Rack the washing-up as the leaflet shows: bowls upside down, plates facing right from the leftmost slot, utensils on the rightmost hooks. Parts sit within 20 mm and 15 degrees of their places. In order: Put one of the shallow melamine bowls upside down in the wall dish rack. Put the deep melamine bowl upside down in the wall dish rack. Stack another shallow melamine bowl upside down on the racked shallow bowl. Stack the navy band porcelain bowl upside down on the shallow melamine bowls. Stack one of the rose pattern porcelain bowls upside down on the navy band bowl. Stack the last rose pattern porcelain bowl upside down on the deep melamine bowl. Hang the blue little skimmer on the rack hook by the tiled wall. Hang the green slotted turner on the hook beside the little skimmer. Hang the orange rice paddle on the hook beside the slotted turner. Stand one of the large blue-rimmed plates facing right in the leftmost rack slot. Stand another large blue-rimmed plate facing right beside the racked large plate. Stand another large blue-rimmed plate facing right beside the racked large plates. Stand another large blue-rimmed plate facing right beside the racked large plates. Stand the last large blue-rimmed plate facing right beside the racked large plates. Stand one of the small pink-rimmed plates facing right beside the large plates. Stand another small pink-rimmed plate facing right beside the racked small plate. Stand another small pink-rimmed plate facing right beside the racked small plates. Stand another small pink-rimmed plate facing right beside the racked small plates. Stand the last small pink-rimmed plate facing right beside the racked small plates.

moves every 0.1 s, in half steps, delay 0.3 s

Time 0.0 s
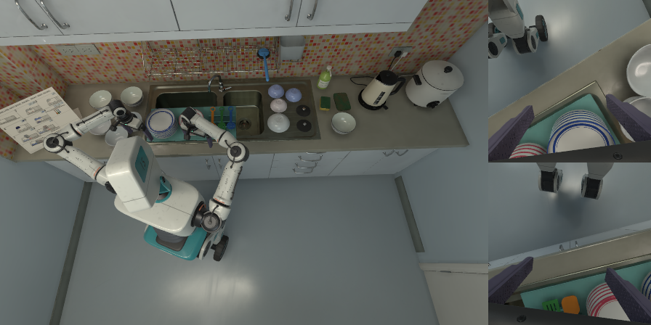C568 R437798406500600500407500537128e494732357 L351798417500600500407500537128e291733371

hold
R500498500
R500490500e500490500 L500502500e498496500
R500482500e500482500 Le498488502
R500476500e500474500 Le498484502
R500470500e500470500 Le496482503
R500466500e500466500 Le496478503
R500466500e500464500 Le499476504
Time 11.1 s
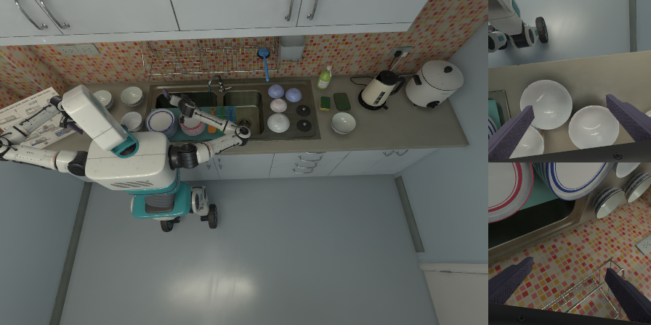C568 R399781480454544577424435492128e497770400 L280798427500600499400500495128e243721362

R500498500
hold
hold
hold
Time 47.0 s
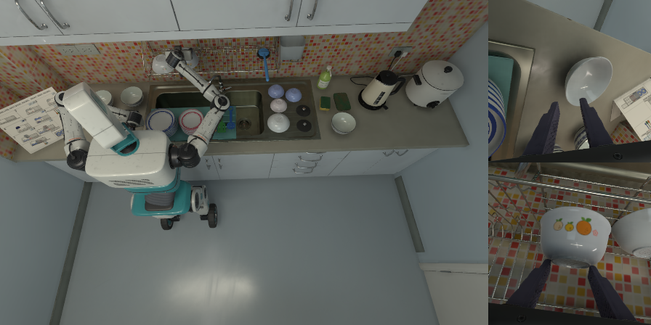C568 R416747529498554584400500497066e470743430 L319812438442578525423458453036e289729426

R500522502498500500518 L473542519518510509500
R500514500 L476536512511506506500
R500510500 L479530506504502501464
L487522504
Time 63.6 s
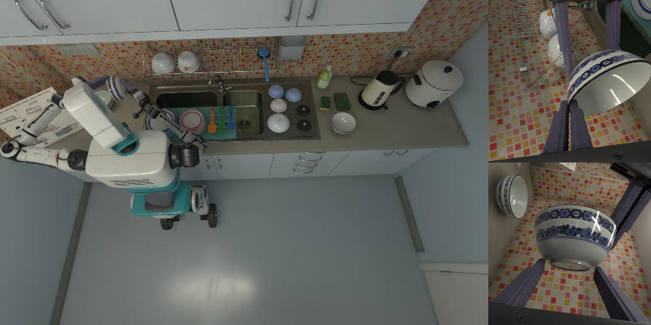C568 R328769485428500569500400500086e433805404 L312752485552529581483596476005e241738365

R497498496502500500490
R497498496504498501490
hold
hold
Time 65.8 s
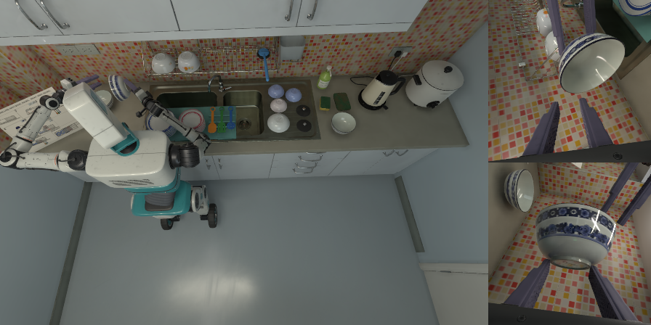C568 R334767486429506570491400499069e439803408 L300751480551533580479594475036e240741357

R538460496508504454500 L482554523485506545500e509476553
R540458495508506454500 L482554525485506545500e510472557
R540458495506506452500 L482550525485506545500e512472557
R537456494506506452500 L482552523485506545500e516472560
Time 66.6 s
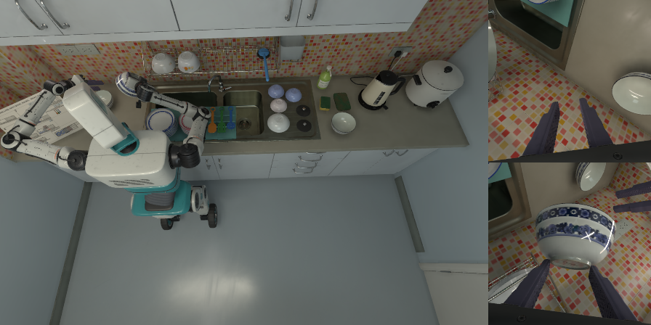C568 R352750484454543577427432494069e442770431 L290772488526572564426558465036e243733374

R549462512508506452500 L480546524485508545500
R555470523508504452500 L480546524485508545500e542478566
R556478541507504458500 L480546524487506543500e543480560
R557484557506504466500 L482544523487508543500
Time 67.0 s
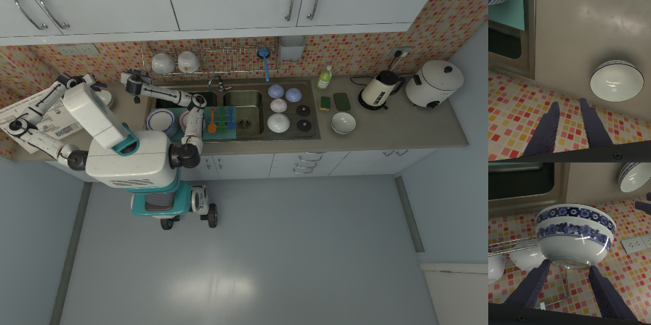C568 R361741484475552582407465495069e439751436 L285783494503584554410525465036e249728388

R547490573504502475500 L481550521488508539500
R533494588502502486500 L485558517491504530500
R523498598503502493500 L488562512495502519500
R511500602e494490501 L491562510497502509500
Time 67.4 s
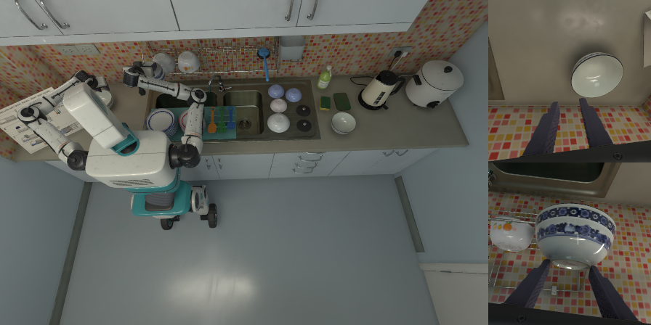C568 R373737494494553584400495497069e441740437 L281793499477586545405490470036e258725402

R504508595 L495552505
R499514579 L498536502
R498520557 L498520500
R496516535 L500506500
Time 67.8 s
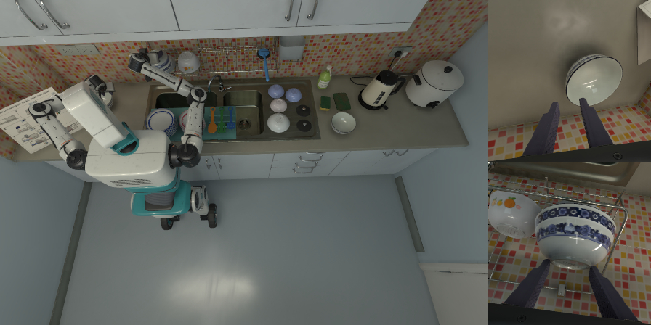C568 R378737516498553585400500498069e442737437 L278807502467584542406477473036e264728410

R497510517
hold
hold
hold
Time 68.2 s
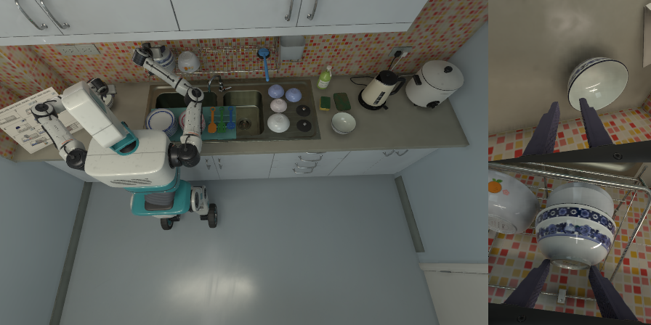C568 R378741528498553585400500498069e439738437 L278811502467584543406478473036e265730411

hold
R498506500 L495508509509502503500
R496514501500498498500 L489520518517504507500
R496526503 L484534527526506510500
R496534503500498498500 L484542535532508509500
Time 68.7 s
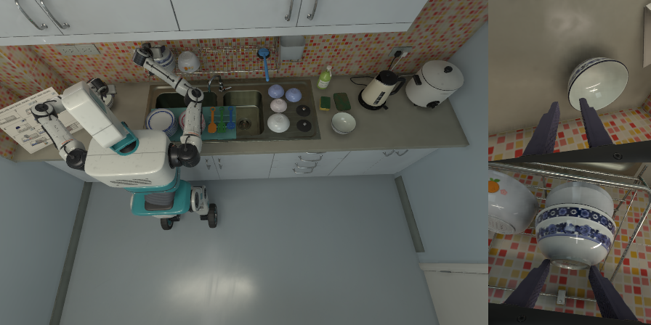C568 R378742528498553585400500498069e438738437 L278811502467584544406478473036e265730411

R496536503 L487544529525506506500
R496532503500500498500 L487538520515504504464
R498526502500500498500 L492526514
R498522500500500498518 L493518507
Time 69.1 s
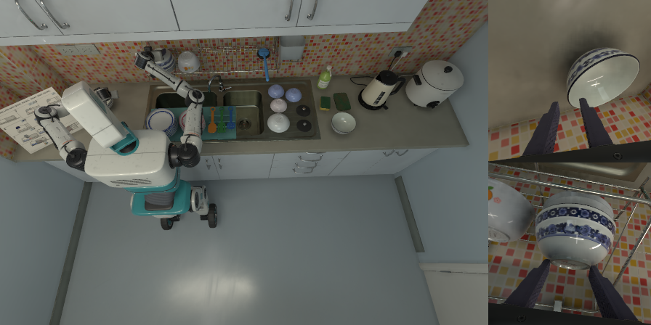C568 R377748528497553585400501496069e439741437 L274819508465572560407477472036e263736410

R498514498
R500510498
L500500500
hold
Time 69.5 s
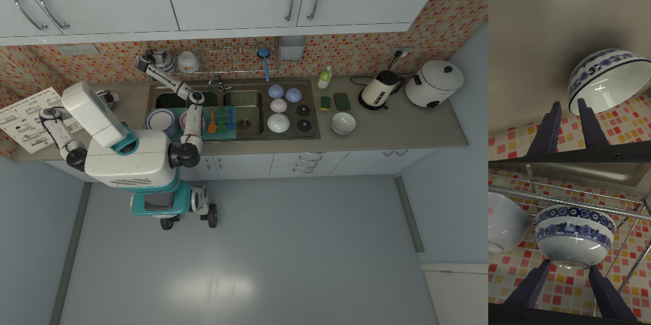C568 R377753529498553585400502496069e438745437 L273824511465569563407477473019e264741411

R500504500498500500500
hold
hold
hold
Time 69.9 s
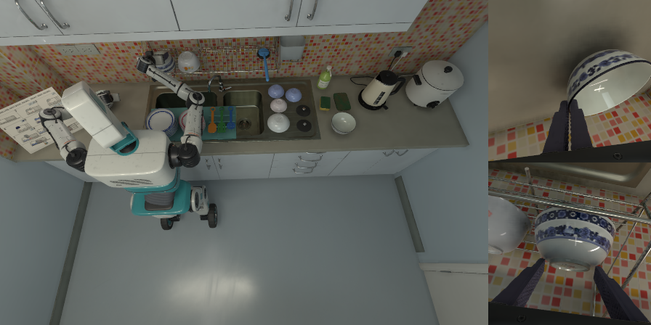C568 R376754529498553585400502496087e438745437 L273824511465569564407477473005e264741411

hold
R502496500 L500494500
R501488496 L502482500500500498500
R503478483 L506460499501498496500e495476495
R502472467 L514438498501498494500e490464488
R503472447 L525420494502500489500e485462482
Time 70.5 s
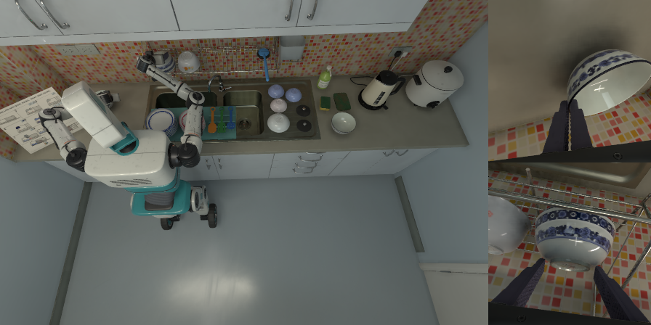C568 R377754529498554584400502496087e438745437 L273824511465569563406478473005e264741411

R500478427 L533410490504500485500e479460473
R495486412498500502500 L536412486504498477500e476466468
R492494406497500507500e518506499 L540418483505498471500e474476464
R485498413497498517500e516512497 L541428479506498464500e471484458
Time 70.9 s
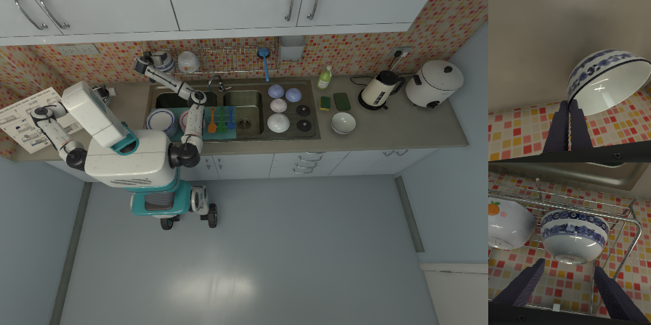C568 R377748519498554584400502496087e441744437 L277810510470571564405486472005e261735408

R479502426496498525500 L540438475507498458500e468492453
R474508442494498536500 L538444473508496454500e467500449
R467510451493498542500 L538446473508496454500e469506449
R464512457493496544500 L540444473508496454500e471510448
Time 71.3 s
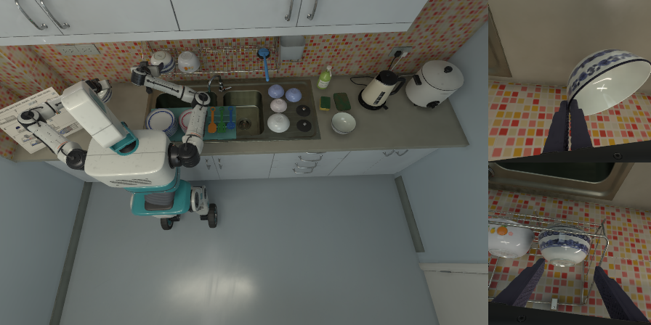C568 R374747500492554584400493495087e445746436 L286793505488574566405512470005e255729400

R463512462494496546500 L540444471508496454500e475510451
R464516470494496548500 L538444471508498452500e477512451
R462520480494496548500 L536444472508498452500e479514451
R458526491494494546500 L536442474508496454500e482512452
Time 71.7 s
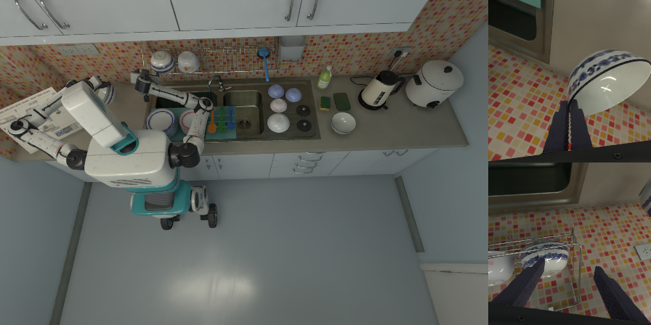C568 R367749489473552581408462493087e447755435 L294781499512569571417547469005e248730388

R455530498494494546500 L538442473508496454500
R457530499494496546500 L538440471508496452500
R458530501496496547500 L535442470508496452500
R456530502496496547500 L532446474509498456500
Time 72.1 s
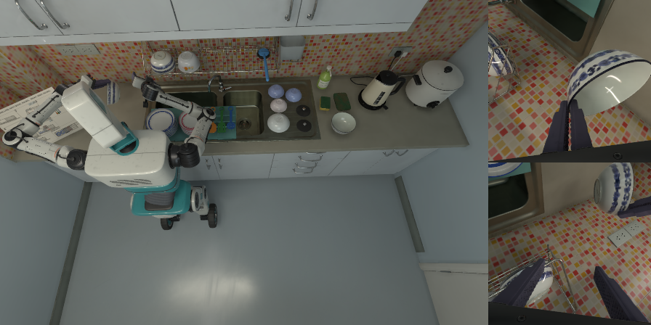C568 R358754486452542577428431493087e449770430 L303768493534556576441575471005e244733377

R458530501494496546500 L527454477508498462500
R460530503494496546500e489564445 L518466485505498473500
R462530502496496545500e484560444 L512478490501500484500
R464526502495496543500 L507490495501500492500
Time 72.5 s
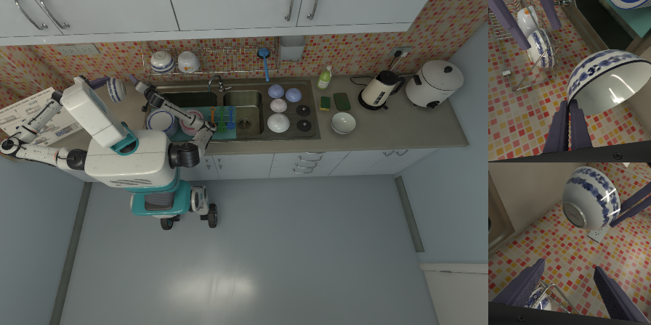C568 R348761486437526574457410496087e448787420 L310756487549536580472593475005e241736368

R470522501496496537500
R480514499498498525500
R488508500498498514500
R494504501499500508500
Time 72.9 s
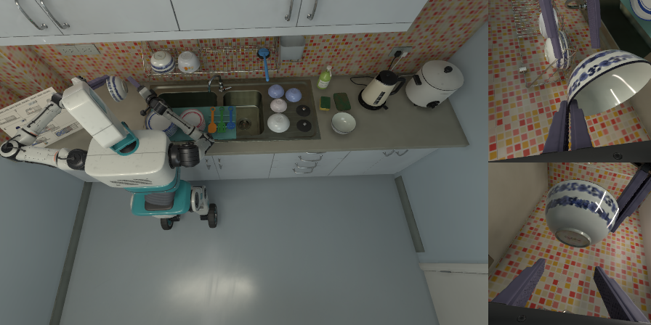C568 R340767487430507571490401499087e444801408 L312752485551530581482596476005e241738365

R498502500500500502500
hold
hold
R487500496
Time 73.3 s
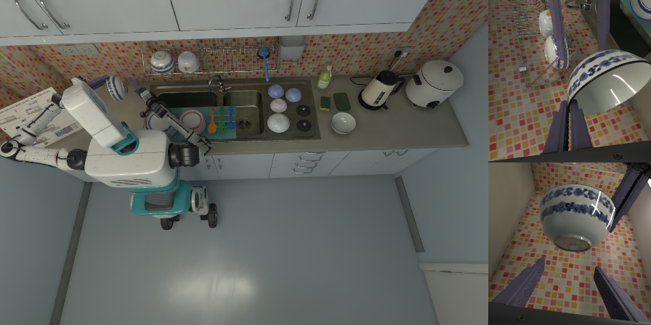C568 R338769487429500570500400500087e440805402 L312752485551530580482595476005e241738365

R475500494500500502500
R462502492
R460502491
R470502493
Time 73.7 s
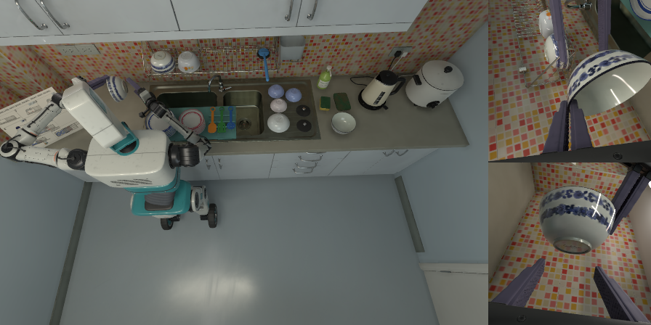C568 R336769486429500570500400500087e439805402 L312752485551530580482595476005e241738365

R483500495
R491500497
hold
hold
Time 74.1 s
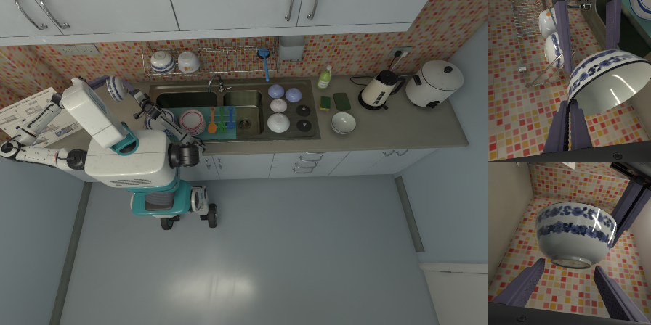C568 R328770485429499570501400500087e431806400 L312752485551530580482595476005e241738365

R500500500500500500460
R502500500500500500460
R500500500500500500460
R500498500
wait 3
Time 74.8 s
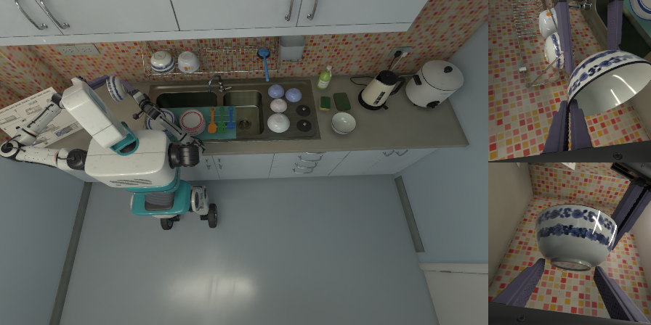C568 R328770485429500570501400500087e430806400 L312752485551530580482595476005e241738365

hold
R498498498500498502460
R497498496500498500490e507496505
R499498496502500500490e507496505 L502500500
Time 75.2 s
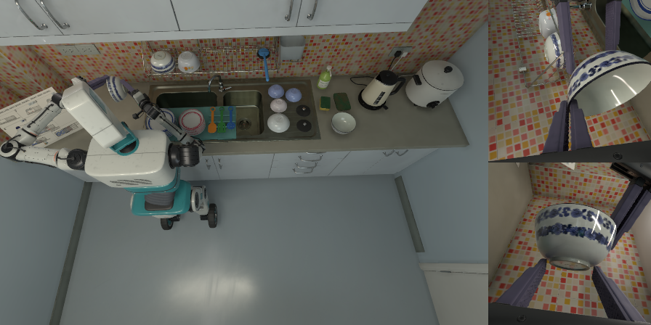C568 R328770485429500570500400500071e430806400 L312752485551530581482596476005e241738365

R498498498502500500490e502500502
R498498498
hold
hold
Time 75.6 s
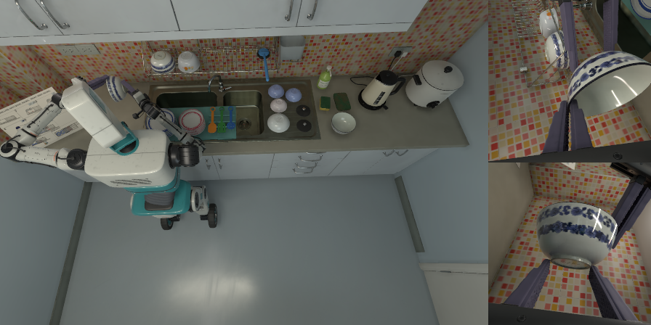C568 R328770485429500570501400502069e431806401 L312752485552529581482596477005e241737365

hold
hold
hold
L502500500498500498531
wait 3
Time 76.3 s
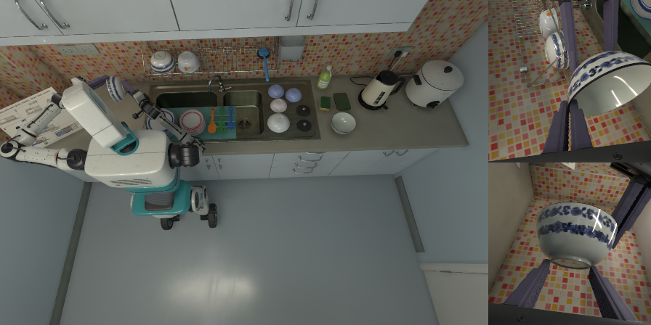C568 R328770485429501570501400502069e431806401 L312752485552529581482596477005e241738365

hold
hold
L495500497
L491498493
R506496501 L477494486
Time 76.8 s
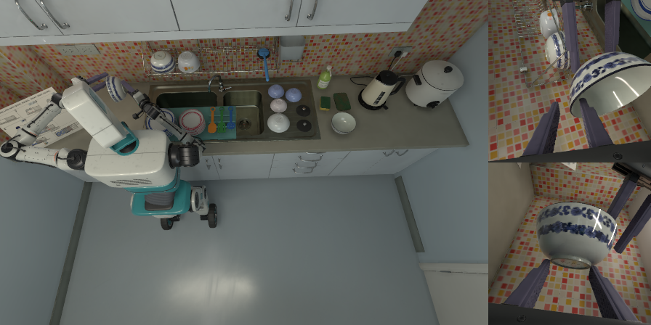C568 R328770485429501570500400501069e431806401 L312752485552529580483596476036e241738365

R517496503502500500500 L459490477
R527492503503500493500 L451492474501500504500
R537484504504502485500 L453498476498502511500
R539474501504504475500 L470508477495504519500
